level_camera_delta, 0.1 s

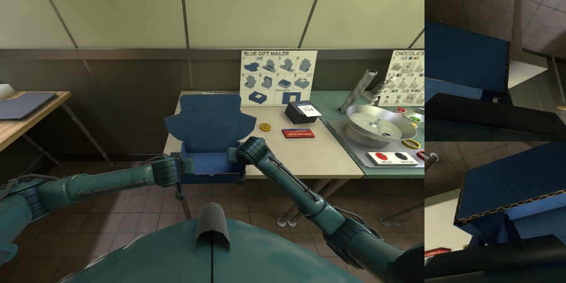R 102 487 379, -4 85 53, -100 -5 1, 34. L -116 476 348, -2 75 67, -100 0 -3, 9. Base. Head 0 46. Camera 516, 0 72 70, 100 0 0

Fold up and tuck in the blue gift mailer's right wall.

R502504505493495496488 L500499500500500500492 B500500500
